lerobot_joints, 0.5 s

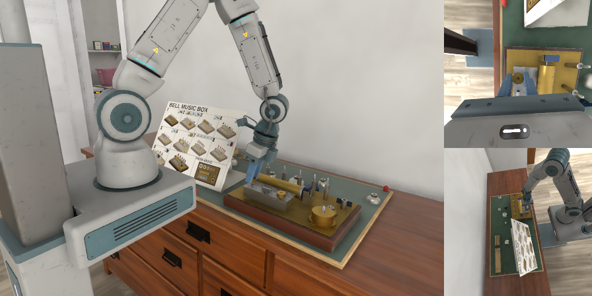R joints 21 31 -16 129 35 37 17, 371 -159 121, -2 27 -96, 100 10 1, 24. Torso joints 611. Base. Camera -273 -589 462, 72 62 -31, 65 -76 0
{"j1.pos": 21.1, "j2.pos": 31.3, "j3.pos": -15.9, "j4.pos": 128.7, "j5.pos": 35.4, "j6.pos": 37.1, "j7.pos": 17.5, "grip.pos": 22, "t1.pos": 611.1, "forward.pos": 0.0, "left.pos": 0.0, "turn_left.pos": 0.0}

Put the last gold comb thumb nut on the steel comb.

{"j1.pos": 21.8, "j2.pos": 32.5, "j3.pos": -15.5, "j4.pos": 128.1, "j5.pos": 35.9, "j6.pos": 36.6, "j7.pos": 16.6, "grip.pos": 13, "t1.pos": 611.1, "forward.pos": -0.1, "left.pos": 0.0, "turn_left.pos": 0.0}
